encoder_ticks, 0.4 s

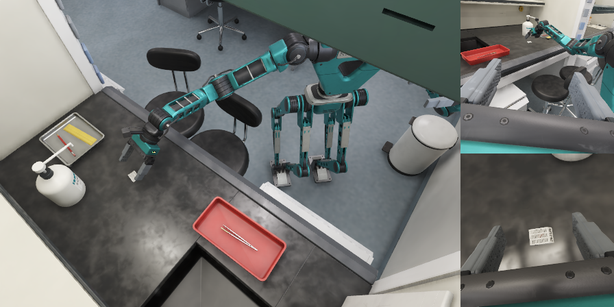R joints 12 65 31 56 -145 57 9, 373 -850 57, 45 -63 -64, -81 -58 0, 91. L joints 38 32 -3 124 -65 74 -28, 347 88 276, -2 -100 -7, -100 2 -9, 94. Torso joints 120. Camera 896 -533 926, -53 3 -85, 11 99 -3
2187,2786,2400,2682,401,2701,2154,91,2482,2412,2014,3463,1311,2895,1733,94,120

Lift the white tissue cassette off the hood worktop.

2218,2788,2325,2612,423,2631,2155,85,2483,2412,2013,3463,1312,2895,1734,94,120
